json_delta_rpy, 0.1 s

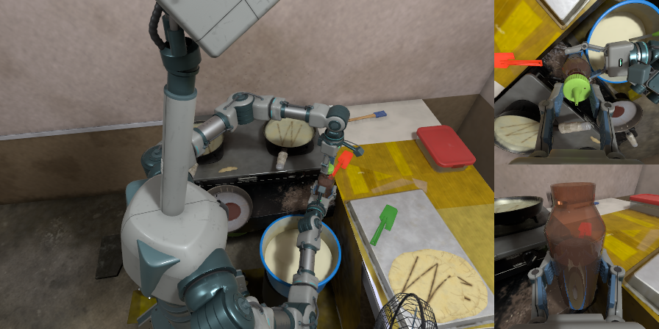R 637 153 142, 75 64 -15, 65 -76 1, 59. L 629 153 271, -1 -1 -100, -88 -47 1, 39. Base. Camera 81 -434 1133, 25 63 -74, 90 -43 -6

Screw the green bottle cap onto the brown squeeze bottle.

{"right": {"grip": 0.52}, "left": {"position": {"x": -0.2, "y": 0.2, "z": -0.5}, "grip": 0.01}}
